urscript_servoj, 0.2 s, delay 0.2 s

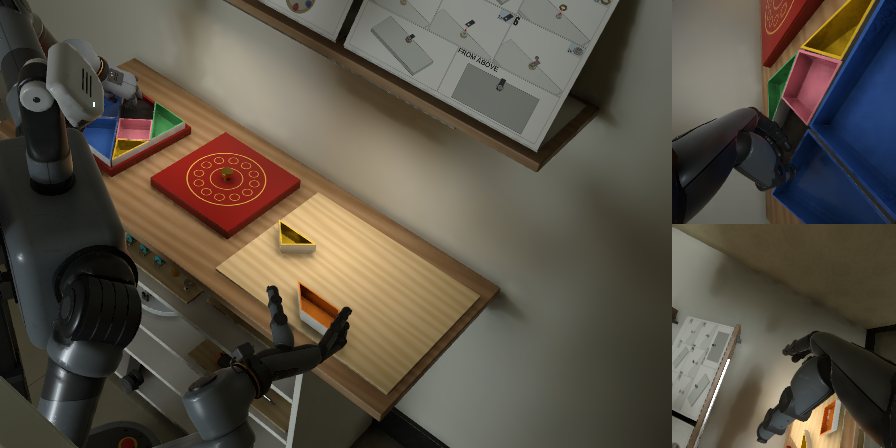R joints -30 17 54 140 -77 62 -114, 355 -316 406, 53 84 13, 82 -48 -31, 96, tips 17 -13 122, 29 106 123, 6 107 125, -18 107 121. L joints 64 114 -128 93 65 15 -9, 341 736 53, 12 53 -84, -91 40 13, 17, tips 17 -29 123, 25 -63 124, 6 -62 124, -13 -42 61. Torso joints 661. Base. Camera -78 -1035 1399, 39 61 -69, 89 -44 12
servoj([-0.5192, 0.3048, 0.9383, 2.4431, -1.3439, 1.0795, -1.9818]) # right
rq_move(0) # right
set_thumb([0.017, -0.013, 0.122]) # right
set_index([0.029, 0.106, 0.123]) # right
set_middle([0.006, 0.107, 0.125]) # right
set_ring([-0.018, 0.107, 0.121]) # right
servoj([1.1097, 1.9950, -2.2378, 1.6185, 1.1375, 0.2680, -0.1634]) # left
rq_move(209) # left
set_thumb([0.017, -0.029, 0.123]) # left
set_index([0.025, -0.063, 0.124]) # left
set_middle([0.006, -0.062, 0.124]) # left
set_ring([-0.013, -0.042, 0.061]) # left
set_torso([0.661])
set_base([0.000, 0.000, 0.0000])

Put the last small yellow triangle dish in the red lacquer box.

servoj([-0.5187, 0.3057, 0.9382, 2.4423, -1.3442, 1.0795, -1.9817]) # right
servoj([1.1931, 2.1404, -2.1527, 1.8220, 0.9824, 0.0441, 0.0018]) # left
rq_move(210) # left
set_thumb([0.017, -0.030, 0.123]) # left
set_index([0.025, -0.064, 0.124]) # left
set_middle([0.006, -0.063, 0.124]) # left
set_ring([-0.013, -0.041, 0.066]) # left
set_base([0.000, 0.000, 0.0002])
